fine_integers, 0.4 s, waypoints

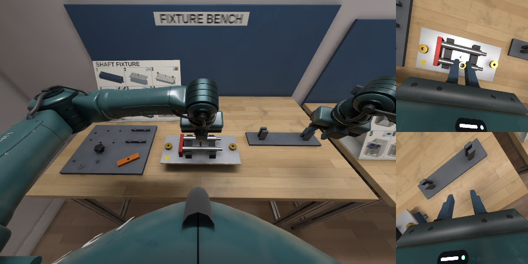R 431 -398 152, 37 -17 -91, -40 -92 1, 38. L 433 -10 151, 41 0 -91, 0 -100 0, 15. Base. Head 0 46. Camera 110 0 491, 70 0 -72, 0 -100 0
43122,-39813,15247,29219,-6045,6242,3831,43268,-954,15130,30689,-34,6638,1463,0,0,0,2,7984

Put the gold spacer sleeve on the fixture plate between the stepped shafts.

43088,-39771,15247,29219,-6045,6242,3831,44068,-953,14930,30689,-27,6639,21,16,-8,2,18,7968
